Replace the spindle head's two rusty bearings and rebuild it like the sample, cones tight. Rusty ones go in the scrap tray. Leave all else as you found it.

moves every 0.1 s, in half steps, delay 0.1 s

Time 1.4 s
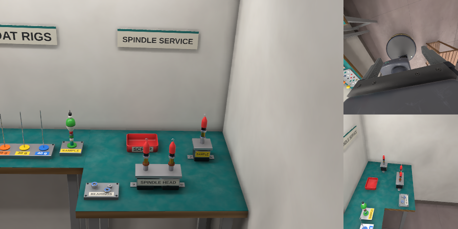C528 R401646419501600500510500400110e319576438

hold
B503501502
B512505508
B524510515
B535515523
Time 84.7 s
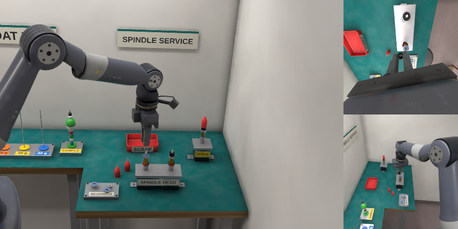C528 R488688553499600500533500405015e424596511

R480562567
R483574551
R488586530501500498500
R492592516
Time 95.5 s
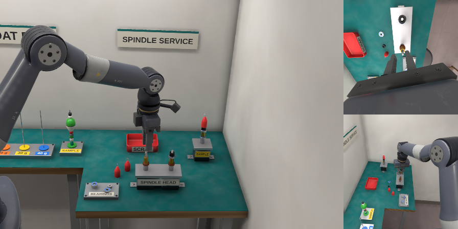C528 R490692546500600500533500406026e425596509

R498556499
R498542499
R498526499
R498514499
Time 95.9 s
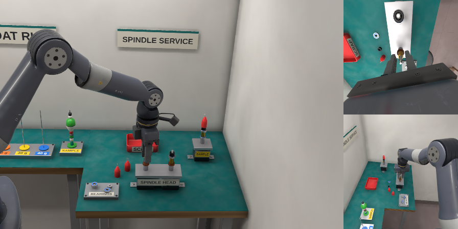C528 R490701546500600500533500406026e428599510

hold
R499500497
R499498497500500500474
hold
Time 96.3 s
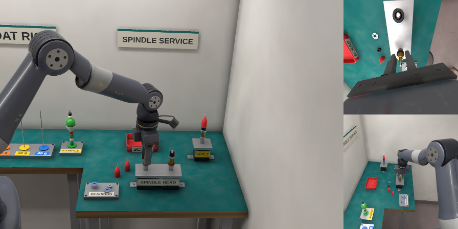C528 R490703546500600500533500406026e428600511

hold
hold
hold
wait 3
R498492499
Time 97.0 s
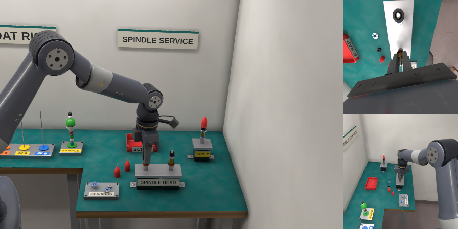C528 R490703546500600500533500406013e428600511

R498482499
R499466497
R499452497
R499440497
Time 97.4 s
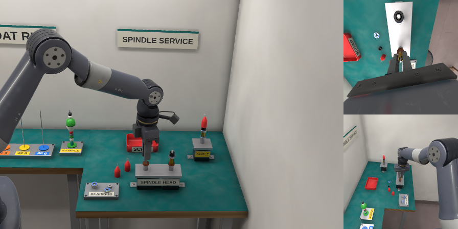C528 R490698546500600500533500406013e427598510

R502438504
R518454528
R535478554
R547510573
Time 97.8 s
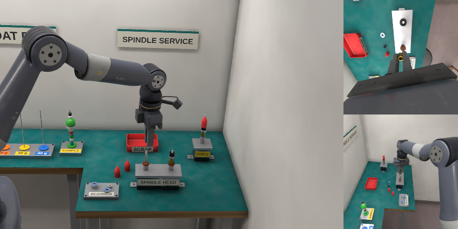C528 R493687551500600500533500406013e425596509

R551534578
R548558574
R541572563
R529586548
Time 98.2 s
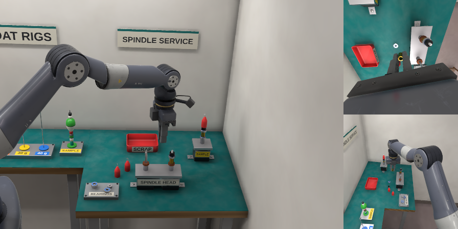C528 R504696567499600499533500406013e436612521

R520596533
R511598516
R504590505
R500568500
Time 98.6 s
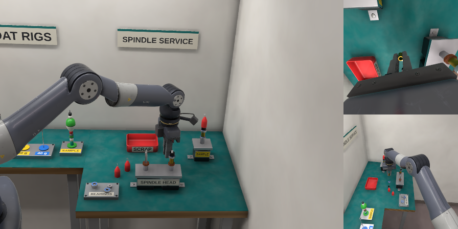C528 R508717574499600500533500406013e443628528

R498542499
R499522497
R499512497
hold
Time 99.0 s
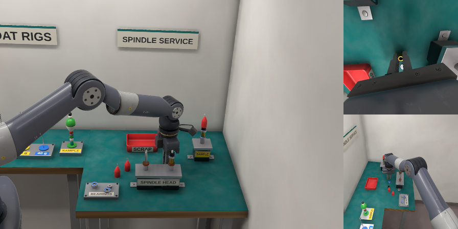C528 R508726574500600500533500406013e445633529

R498498499500500500511
hold
hold
R499498497
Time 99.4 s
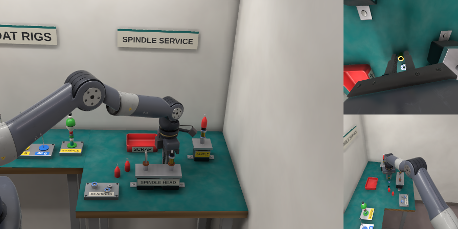C528 R508726574500600500533500406024e445634529

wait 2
R499494497
R499486497
R498474499
R498462499
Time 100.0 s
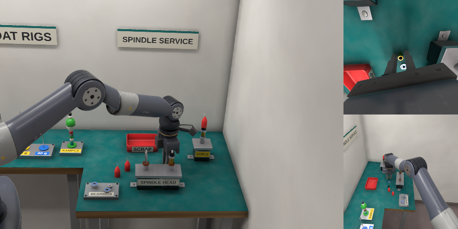C528 R508725574500600500533500406024e445633529

R498436496
R495414490
R488402478
R479404466500500500504
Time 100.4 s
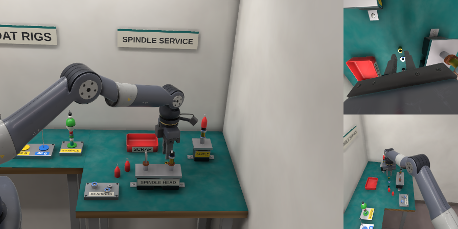C528 R508712573500600500533500406024e442626527

R469412451
R461426438500500500506
R453442427
R449458422
